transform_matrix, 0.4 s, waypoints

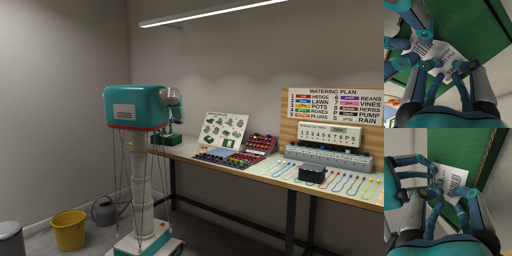R 418 92 950, 70 -8 -71, -53 61 -59, 31, tips 0 -20 123, 19 0 123, 0 25 124, -19 0 123. L 491 74 935, 1 -1 -100, 9 100 -1, 25, tips 0 19 123, 20 0 123, 0 -20 123, -19 0 123. Base. Camera -1503 -1261 1454, 86 47 -20, 48 -88 -2
right matrix: -0.480 -0.527 0.702 0.418 -0.789 0.610 -0.082 0.092 -0.385 -0.592 -0.708 0.950; gripper: 0.031; thumb: 0.000 -0.020 0.123; index: 0.019 0.000 0.123; middle: 0.000 0.025 0.124; ring: -0.019 0.000 0.123
left matrix: -0.996 0.093 0.011 0.491 0.093 0.996 -0.011 0.074 -0.012 -0.010 -1.000 0.935; gripper: 0.025; thumb: 0.000 0.019 0.123; index: 0.020 0.000 0.123; middle: 0.000 -0.020 0.123; ring: -0.019 0.000 0.123
base: 0.000 0.000 0.000

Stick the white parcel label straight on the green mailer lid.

right matrix: -0.480 -0.530 0.699 0.413 -0.790 0.608 -0.081 0.093 -0.382 -0.591 -0.710 0.955; gripper: 0.027; thumb: 0.000 -0.019 0.123; index: 0.020 0.000 0.123; middle: 0.000 0.020 0.123
left matrix: -0.995 0.095 0.002 0.490 0.095 0.995 -0.015 0.074 -0.003 -0.015 -1.000 0.927; gripper: 0.033; thumb: 0.000 0.024 0.125; index: 0.020 0.000 0.124; middle: 0.000 -0.022 0.124; ring: -0.027 0.000 0.126
